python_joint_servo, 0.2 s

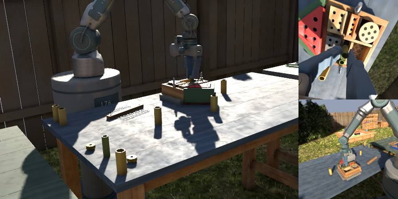R joints -36 30 112 1 38 -42, 430 298 859, -2 0 -100, -98 21 2, 20. Torso joints 126. Base. Camera 1367 -916 1191, -68 68 -28, 71 70 -5
arm.servo_j([-0.637, 0.530, 1.956, 0.013, 0.667, -0.731])
arm.gripper.move(0.020)
torso.move(0.126)
base.move(0.000, 0.000, 0.000)

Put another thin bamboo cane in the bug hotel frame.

arm.servo_j([-0.638, 0.537, 1.959, 0.013, 0.656, -0.730])
arm.gripper.move(0.000)
